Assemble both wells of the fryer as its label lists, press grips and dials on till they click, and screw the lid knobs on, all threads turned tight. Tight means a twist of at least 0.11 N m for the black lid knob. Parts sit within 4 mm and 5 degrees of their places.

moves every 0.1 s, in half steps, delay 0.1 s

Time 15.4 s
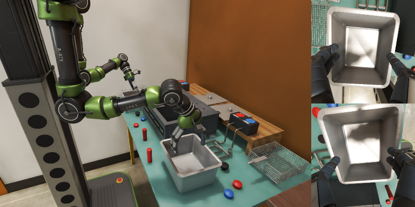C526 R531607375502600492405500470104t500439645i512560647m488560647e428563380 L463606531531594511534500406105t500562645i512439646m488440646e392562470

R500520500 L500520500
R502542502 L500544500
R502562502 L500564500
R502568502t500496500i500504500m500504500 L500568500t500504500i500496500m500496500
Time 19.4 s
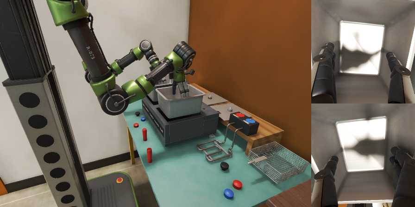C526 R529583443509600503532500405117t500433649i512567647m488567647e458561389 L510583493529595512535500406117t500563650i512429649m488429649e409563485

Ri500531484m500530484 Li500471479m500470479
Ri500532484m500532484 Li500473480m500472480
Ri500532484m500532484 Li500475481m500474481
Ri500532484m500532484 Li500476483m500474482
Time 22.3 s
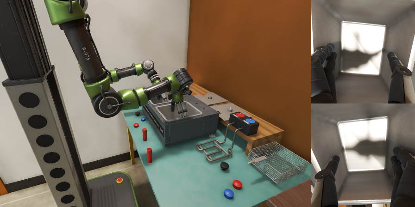C526 R528611446509600504534501406117t500436650i512571645m488571649e453562387 L511611492530595511535500406117t500566649i512431645m488431649e404564484

Rt500492495i500495501m500496497 Lt500506495i500503500m500501498
Rt500496497i500495501m500495497 Lt500503497i500504501m500504500
Rt500499498i500497500m500498499 Lt500501498
Rt500498499i500498500 Lt500495501i500507502m500508502
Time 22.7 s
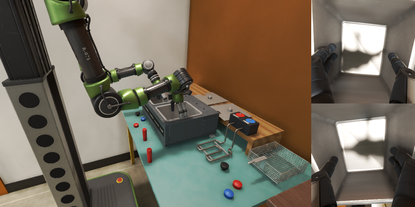C526 R528611445509600503535500406114t500433647i512565647m488565647e453562387 L511611492530595512535501406114t500566646i512435646m488435646e404564484

Rt500516502i500486502m500488502 Lt500480503i500518503m500518503
Rt500532503i500475503m500475503 Lt500469502i500525502m500525502
Rt500534501i500475502m500474502 Lt500505498i500494499m500494499
Rt500487497i500511498m500509498
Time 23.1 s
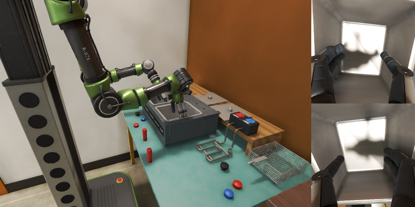C526 R528611445509600504535500406077t500454649i512548649m488550649e453562387 L511611492530595512535500406073t500544649i512454649m488454649e404564484

hold
hold
Li500498499
R498486500t500502500i500498500m500499500 L498486500
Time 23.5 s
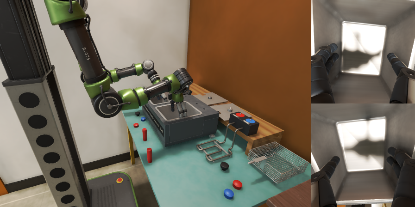C526 R528611445509600504535500406106t500438646i512561647m488561647e453562387 L511611492530595511535500406110t500564646i512437647m488437647e404564484

R498464500t500515502i500488502m500489502 L498460500
R502440498t500503501i500497501m500497501 L501434504
R509422494t500515501i500488501m500488501 L508418514
R529422485t500508501i500494501m500494501 L519422536500500502500t500509500i500491500m500491500
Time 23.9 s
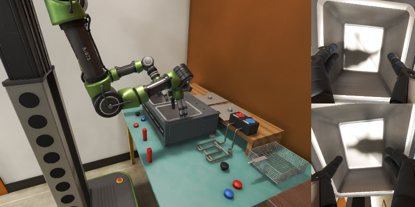C526 R529604445509600504535500406096t500443647i512556648m488557648e454562387 L511604492530595511534500406111t500565646i512436647m488437647e404564484

R556436476500500498500t500497501i500504501m500504501 L536438564499500506500t500510500i500490500m500489500
R582454467t500479499i500519499m500518499 L554456590496500507500
R602470459501500496500t500477498i500521498m500521498 L565472606496500507500
R613480453t500483497i500515498 L569480615496500507500t500501500
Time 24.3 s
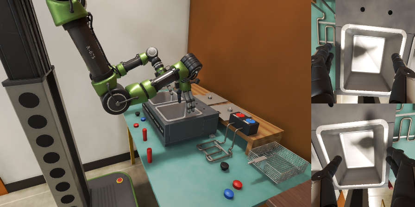C526 R537594442510599504535500406100t500442648i512559649m488560649e461561390 L516594501528595511534500406126t500574646i512426646m488426647e415563488

R616486449501500496500 L569484617498500508500
R616490449501500496500 L567486617498500508500
R616492449501500496500 L567488617499500506500
R616492449501502496500 L567490617499500506500
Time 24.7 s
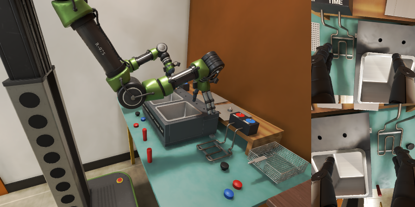C526 R559592433511599505535501406126t500425646i512574647m488574647e476556391 L530592524523597508534500406126t500575646i512426646m488425647e433557498

R616492449501502494500 L568490619499500506500
R618492450 L567492617498500508500
R617492452501500494500 L564492612498500508500
R613492453 L553500592
